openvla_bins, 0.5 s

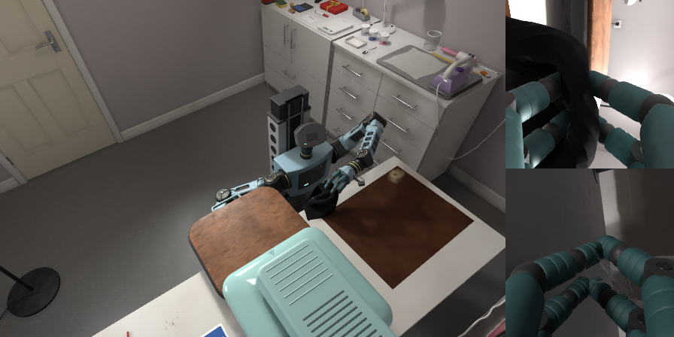R -116 493 1376, 13 61 -78, 30 73 61, 0, tips 16 4 128, 19 12 134, -19 4 132, -19 -5 132. L 337 89 1422, -76 61 -21, -23 -55 -80, 1, tips 18 0 128, 19 -16 129, -19 -18 130, -19 0 128. Camera 1991, -7 -66 -74

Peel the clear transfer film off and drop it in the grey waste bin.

148 163 152 144 120 125 0 128 128 128 128 128 128 128 128 128 128 128 128 128 128 128 128 128 128 0 128 128 128 128 128 128 128 128 128 128 128 128
